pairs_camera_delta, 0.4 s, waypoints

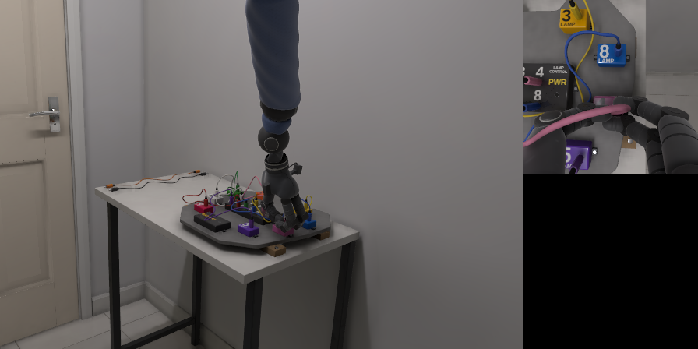R 60 139 1251, 12 87 49, 66 30 -69, 0, tips 0 -9 156, 15 13 159, -15 -1 155. Base. Camera 1335, 6 -96 -27

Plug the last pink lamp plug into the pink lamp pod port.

position x=-3 y=+18 z=-3 rotation rx=-0.1 ry=+0.3 rz=+0.2 thumb thumb_x=+0 thumb_y=+22 thumb_z=-16 index index_x=+0 index_y=-25 index_z=-14 middle middle_x=+0 middle_y=-10 middle_z=-7 | base forward=+0 left=+0 turn_left=+0.0
